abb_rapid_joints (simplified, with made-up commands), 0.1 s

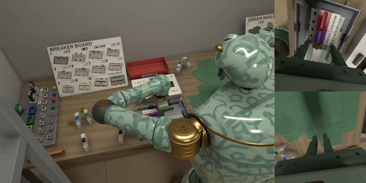R joints 96 65 -86 136 -127 112 -37, 361 -251 953, 0 0 -100, -95 32 0, 18. L joints 91 38 -96 125 109 -102 12, 377 125 873, 0 0 -100, 95 -31 0, 64. Torso joints 282. Base. Camera -158 508 1761, 60 -30 -74, -49 -87 -5
T_ROB_R: MoveAbsJ [96.0,65.3,-85.7,135.8,-126.7,111.9,-37.5], v10, fine, tool0;
T_ROB_R: g_MoveTo 17.7;
T_ROB_L: MoveAbsJ [90.5,37.9,-96.3,125.4,108.6,-102.1,12.3], v10, fine, tool0;
T_ROB_L: g_MoveTo 64.1;
Set_torso [281.9];
Set_base [0.0,0.0,0.0];

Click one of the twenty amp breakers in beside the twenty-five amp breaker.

T_ROB_L: MoveAbsJ [92.1,38.3,-95.8,125.8,110.7,-102.6,12.3], v80, fine, tool0;
